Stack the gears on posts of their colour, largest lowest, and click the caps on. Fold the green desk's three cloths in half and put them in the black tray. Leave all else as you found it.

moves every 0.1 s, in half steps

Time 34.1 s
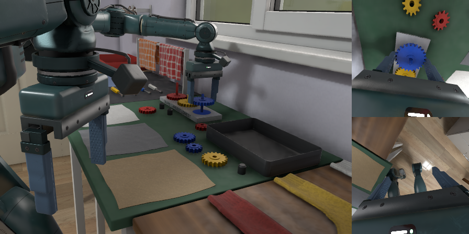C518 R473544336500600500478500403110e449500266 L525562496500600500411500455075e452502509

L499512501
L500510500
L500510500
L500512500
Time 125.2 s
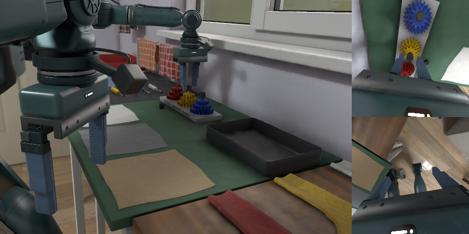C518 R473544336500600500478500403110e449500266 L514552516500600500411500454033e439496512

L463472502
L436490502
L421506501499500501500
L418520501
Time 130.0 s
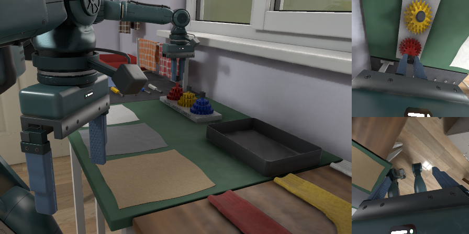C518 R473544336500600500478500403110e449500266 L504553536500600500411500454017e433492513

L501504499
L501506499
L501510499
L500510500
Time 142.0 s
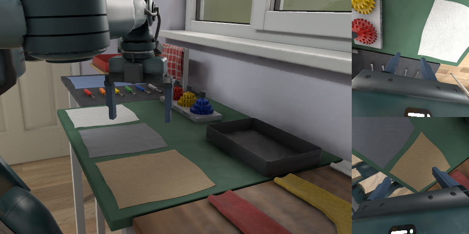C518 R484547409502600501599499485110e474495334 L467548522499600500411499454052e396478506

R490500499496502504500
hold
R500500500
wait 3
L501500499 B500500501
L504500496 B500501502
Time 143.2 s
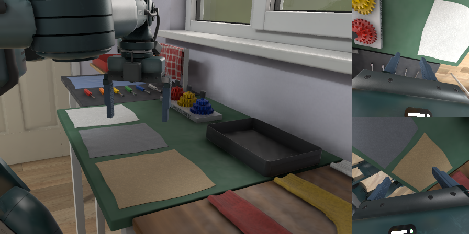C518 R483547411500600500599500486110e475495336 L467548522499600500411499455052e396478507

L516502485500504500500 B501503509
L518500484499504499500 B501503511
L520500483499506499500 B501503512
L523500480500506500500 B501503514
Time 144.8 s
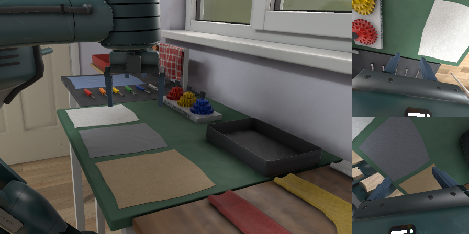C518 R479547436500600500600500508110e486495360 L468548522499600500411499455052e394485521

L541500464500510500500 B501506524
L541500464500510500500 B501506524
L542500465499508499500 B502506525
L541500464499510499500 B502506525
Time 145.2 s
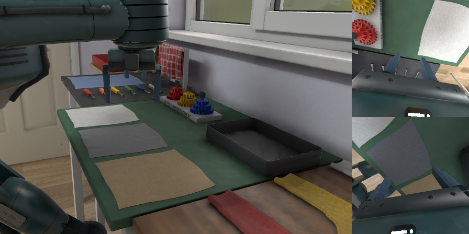C518 R476547443500600500599500514110e489495369 L468548522499600500411499455052e393489526

L542500465500510500500 B502506525
L541500464500510500500 B501506525
L541500464500510500500 B501506525
L539500465501510499500 B502506524
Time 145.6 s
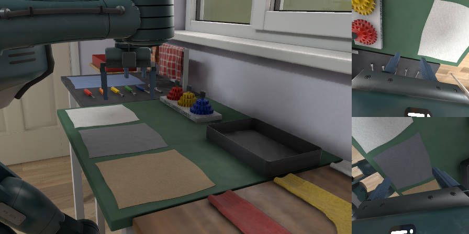C518 R472547452501600500597499522110e491495378 L467548522499600500411499455052e393495531

L541500467500510500500 B502506524
L541500467500510500500 B502506524
L538500467500508500500 B501505524
L535500467500508500500 B501505523
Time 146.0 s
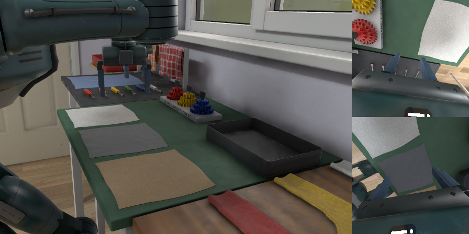C518 R469547458500600500596500529110e492495388 L468549522499600500411499454052e394501534

L537500468500508500500 B501505522
L535500470500508500500 B502506521
L534500471500508500500 B502505520
L533500473501508499500e537508501 B501505519
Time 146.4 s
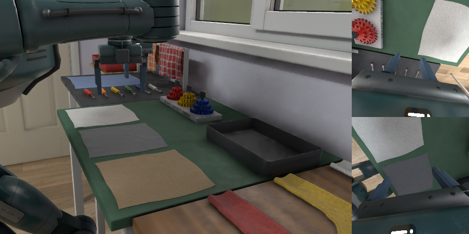C518 R464547466500600500594500535110e493495396 L468549522499600500411499454052e396506537

L530500473500508500500e535510500 B501504519
L528498475499508499500e537514498 B501504518
L529502477500506500500e537512498 B501504516
L524500479500506500500 B501504515
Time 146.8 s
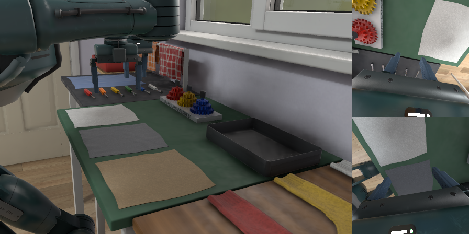C518 R461547470500600500592500540110e493495402 L468549522499600500411499454052e396509538

L523500480500506500500 B501503514
L522500482500506500500 B501503513
L520500483 B501503511
L515500487500504500500 B501503510
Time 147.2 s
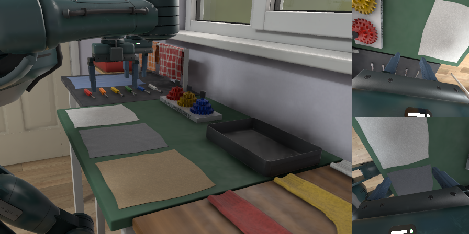C518 R458547474500600500590500543110e493495407 L468549522499600500411499454052e397510539

L514500488 B500502509
L511500491500502500500 B500502507
L510500492500502500500 B500501505
L508500494 B501501504
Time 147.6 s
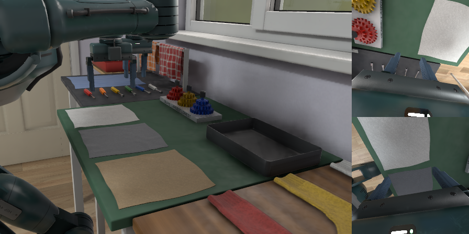C518 R457547476500600500589500545110e493495410 L467549522499600500411499454052e397511539

L505500494500502500500 B500501503
hold
L500500500
hold
hold
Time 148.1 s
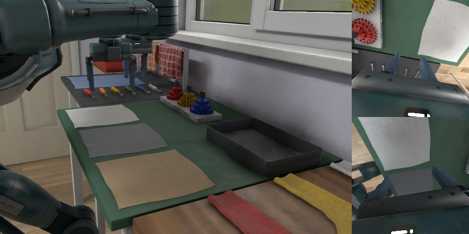C518 R456547476500600500589500546110e492495411 L467549522499600500411499455052e397512539

hold
R497504500500500500497 L493502496
R496510499500500500489 L481506491
R492518500 L467510486
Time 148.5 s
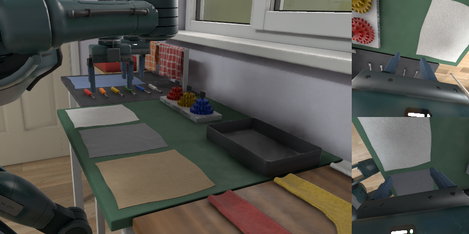C518 R456549476500600500589500546099e492495411 L465549521499600500411499454052e395511540

R490524502500500500487 L455514481
R489532501 L441520473
R487540499500500500482 L429524468
R486544501 L420524466
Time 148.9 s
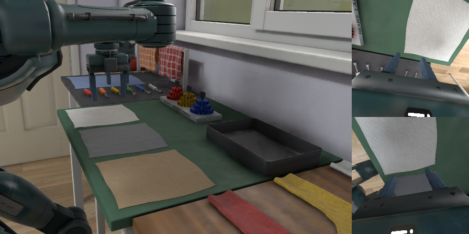C518 R453556476500600500589500546073e492499412 L451554515499600500411500454052e383509539

R487546499500500500483 L419528464
R493546499 L428538467499500499500
R496544499500500500489 L443548473499500499497
R497536500 L465550485
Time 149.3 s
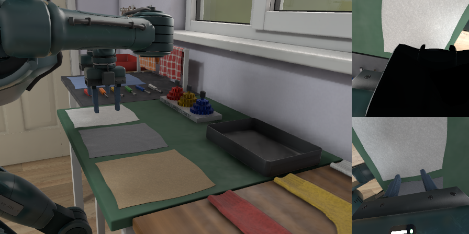C518 R451566476500600500589500545052e490504413 L437563509500600500411500454049e369502537

R499530501 L483548492
R500520500 L494538497
R500512500 L500524500
R500506500 L500512500
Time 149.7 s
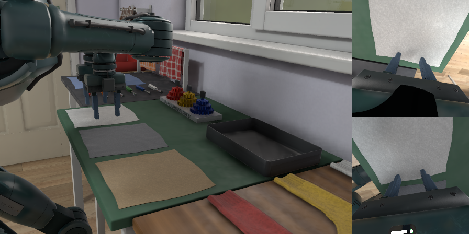C518 R451570476500600500589500545052e490507413 L436570508500600500411500454049e368502537

R500502500500500500497
hold
hold
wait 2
R500502500 L500504500
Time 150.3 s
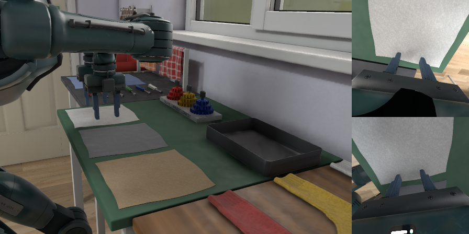C518 R451570476500600500589500545049e490507413 L436570508500600500411500454049e368502537

R501506499 L500508500
R501512499 L500514500
R501514499501500501500 L499518501
R501512499 L499516501
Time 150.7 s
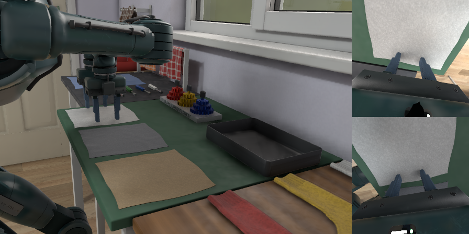C518 R452572476500600500589500545049e490508413 L436573508500600500411500454049e368503537

R501508499 L499510501
L500504500
L500502500
hold
hold
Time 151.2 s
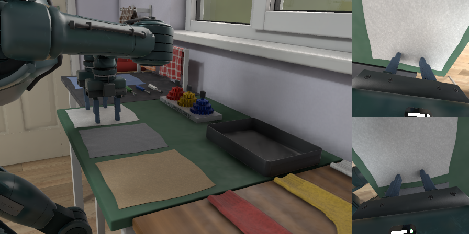C518 R452573476500600500589500545049e490509412 L436574508500600500411500454049e368503537

hold
R500502500 L500502500
R500504500 L500504500
R500506500 L500506500
R500506500 L500506500
R500508500
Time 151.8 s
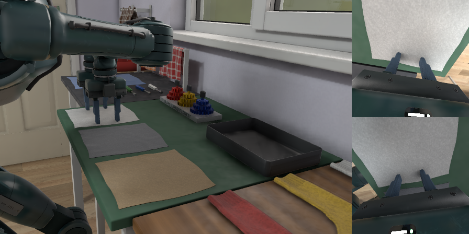C518 R452573476500600500589500545049e490509412 L436574508500600500411500454049e368503537

hold
hold
R500506500
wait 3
R500504500500498500496 L500504500500500500496
hold
R500506500
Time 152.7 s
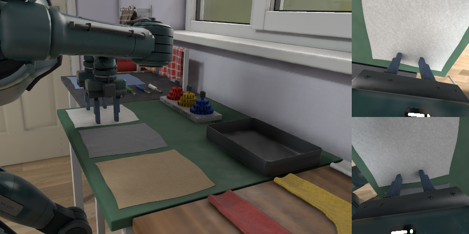C518 R451573476499600500589501546045e490509412 L436574508500600501411500454046e368504537

R501506501500500497497 L500506500500500500497
hold
hold
R503506500500502500497 L501506501499500499497
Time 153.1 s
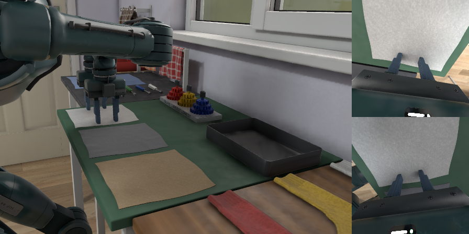C518 R451573476499600500589500546040e490509412 L436574508500600501411500454041e368504537

hold
R504506501501500499495 L500504500500500500494
hold
R504506501499500499497 L501506501
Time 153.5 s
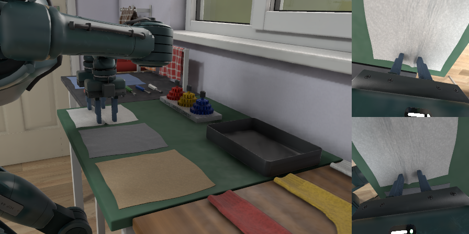C518 R451573476499600500589501546033e490509412 L436574508500600501411500454036e368504537

hold
R504506501501500499497 L501506501500500500495
hold
R504506501499502499497 L500504500499500499497
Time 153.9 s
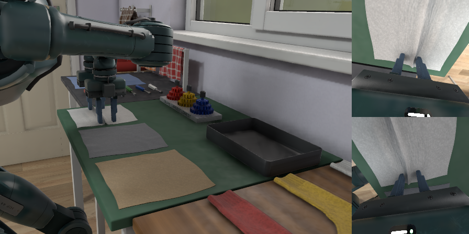C518 R451573476499600500589501546028e490509412 L436574508500600501411500454029e369504537

R504506501499502499500
R503506500501500499497 L499506501500500500496
R503506500501500499500
R504506501499500499497
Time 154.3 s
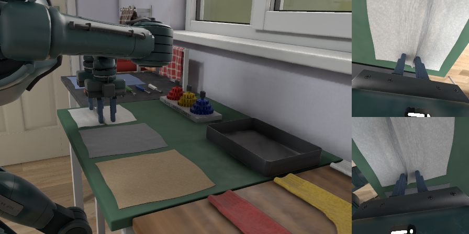C518 R451573476499600500589500546023e490509412 L436574508500600500411500454025e368503537

L501506501
R504508501501500499497 L501506501500500500495
hold
R503506500500500500497
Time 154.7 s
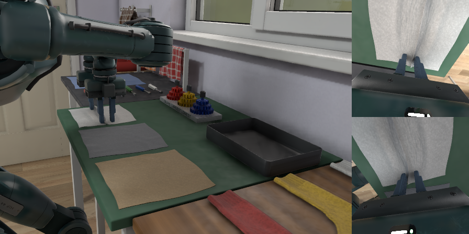C518 R451573476499600501589500546019e490509412 L436574508500600500411500454021e368504537

hold
R504506501499502499496 L500504503500500500494
hold
hold
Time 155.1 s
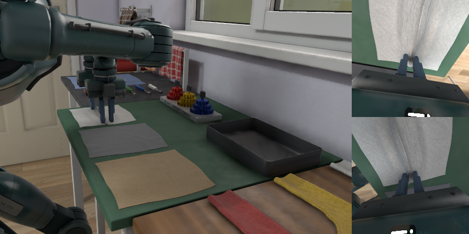C518 R451573476499600500589501546015e490509412 L436574508500600500411500454015e368504537

R503506500501500499500 L500506500
R503506500501500499495 L500506500500500500495
hold
L500506503
hold
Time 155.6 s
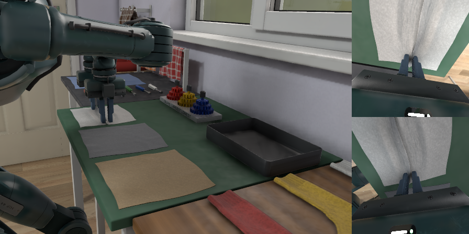C518 R451573476499600501589500546011e490509412 L436574508500600500411500454011e368503537

R504508501499500499497 L500506503500500500497
R504506501499500499497 L500506503500500500497
R506506503500500500497 L499506501499500501497
hold
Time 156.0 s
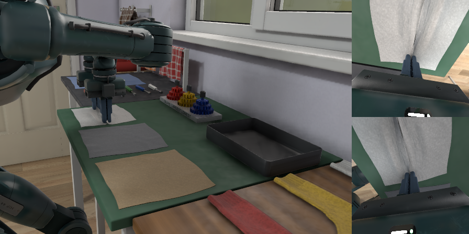C518 R451573476499600500589501546002e490509412 L436574508500600500411500454003e368503537

L501506501500500500500
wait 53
R506504503 L500502500
R506500503500500497500 L500498500
R504494501 L501492501
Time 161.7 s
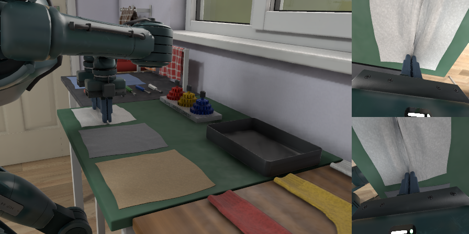C518 R451573476499600500589501546002e490509412 L436574508500600500411500455003e368503537

R503486500 L500484500
R501478499 L500478500
R500474500 L500474500
R499472501 L500472500
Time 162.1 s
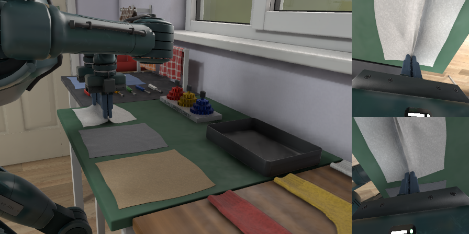C518 R452570476500600500589500546002e491507412 L436571508500600500411500454003e367502537

R500468503 L500470500
R501468501500502500500 L500468500
R501468501 L500466500
R500468500 L500468500
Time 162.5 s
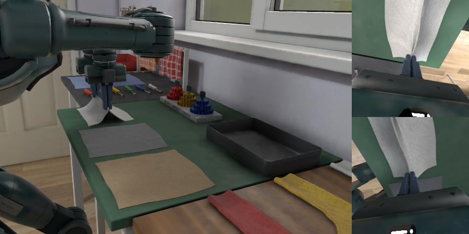C518 R452563476500600500589500545002e491504412 L436564508500600500411500454003e366501536

R500468500499500499500 L503468500
R503468503 L503470500
R504468504 L504468501
R506468503 L506470503
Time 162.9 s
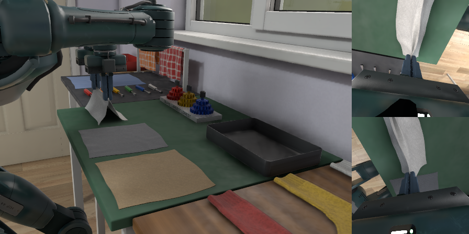C518 R452555477501600500589500545002e491501413 L436556508500600500411500454003e367500536

R507468504 L509470505
R510472507 L509472505
R509476505 L509474505
R509480502 L507480504
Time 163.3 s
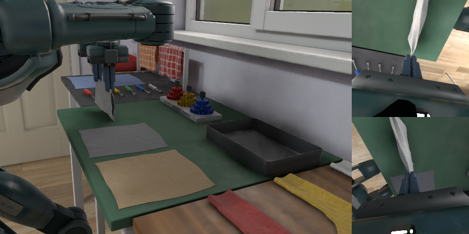C518 R454549478501600500589500546002e491498413 L438550509500600500411500454003e368501537

R507484504501500499500 L507486504
R504490504 L506490503
R503494503 L504494501
hold
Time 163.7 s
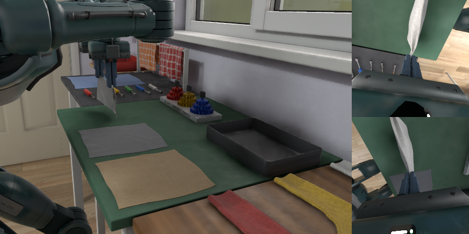C518 R455546478501600500589499546002e491496413 L439547510500600500411500454003e370501537

hold
L500500500
hold
hold
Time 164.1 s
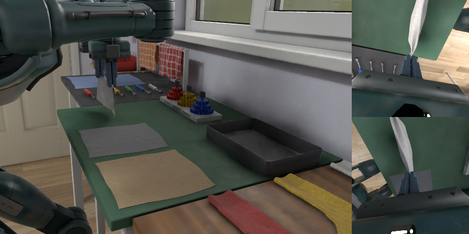C518 R455546478501600500589499546002e491496413 L439547510500600500411500454003e370501537

hold
hold
hold
hold
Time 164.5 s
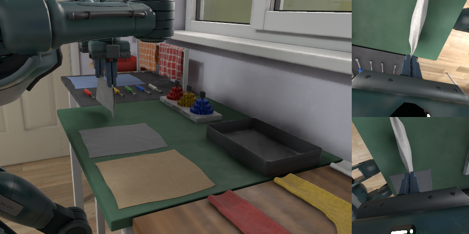C518 R455546478501600500589499546002e491496413 L439547510500600500411500454003e370501537

hold
hold
hold
hold
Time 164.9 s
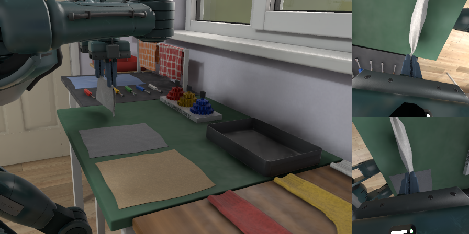C518 R455546478501600500589499546002e491496413 L439547510500600500411500454003e370501537

hold
R503498497e501490499 L503498497
R507498493 L508498494
R514496488 L514496488
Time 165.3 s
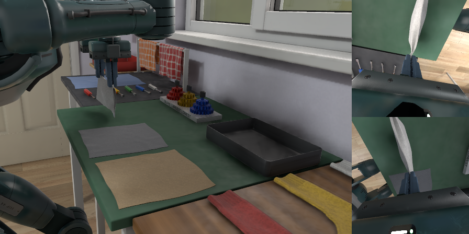C518 R456546478501600500589499546002e491495412 L440547509500600500411500455003e371503538

R518496484 L518496484
R526494477 L524494479501500499500
R530492473500500497500 L531492474
R537492468 L537492468501500499500
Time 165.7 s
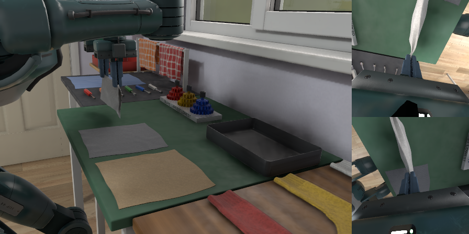C518 R461545473502600501589498546002e496495407 L445545505501600500411501455003e380507539

R542490462501500499500 L542490462503500497500
R549490455501500499500 L549490455e586518500
R551488452 L553490451501500496500e588502496
R553490451501500496500 L556490450501500496500e583488494
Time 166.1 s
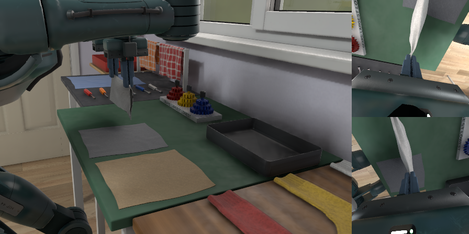C518 R470543465504600502589496546002e503494396 L454544497502600501411503455003e398511539

R554490449501500496500 L554490449501500496500e582482490
R557492446501500496500 L555490448503500494500e579472488
R557492446501500496500 L555494448503500494500e574466484
R554494449503500494500 L554494449503500494500e575480476
